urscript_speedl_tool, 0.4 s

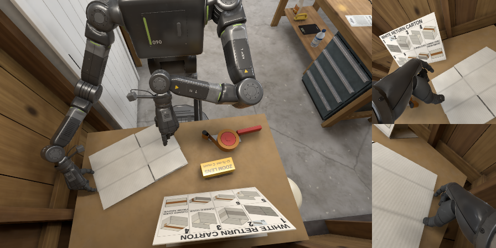R -486 856 142, 16 98 7, 38 1 -93, 47, tips 18 5 125, 15 91 125, 6 44 74, -10 40 66, -22 39 59. L -129 647 288, -26 97 -2, -38 -8 92, 49, tips 16 -3 124, 15 -91 125, 6 -44 74, -10 -40 66, -22 -39 60. Base. Camera 874, -4 89 45, 100 4 0

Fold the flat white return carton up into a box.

speedl(in_tool([-0.002, 0.001, -0.018, 0.00, 0.00, 0.00]), a=5) # right
rq_move(135) # right
set_thumb([-0.006, -0.005, -0.003]) # right
set_index([0.000, 0.000, 0.000]) # right
set_middle([0.000, 0.000, 0.000]) # right
set_ring([0.000, 0.000, 0.000]) # right
set_little([0.000, 0.000, 0.000]) # right
speedl(in_tool([-0.114, 0.053, 0.116, -0.23, 0.23, -0.19]), a=5) # left
rq_move(124) # left
set_thumb([0.000, 0.000, 0.000]) # left
set_index([0.000, 0.000, 0.000]) # left
set_middle([0.000, 0.000, 0.000]) # left
set_ring([0.000, 0.000, 0.000]) # left
set_little([0.000, 0.000, 0.000]) # left
set_base([0.000, 0.000, 0.000])
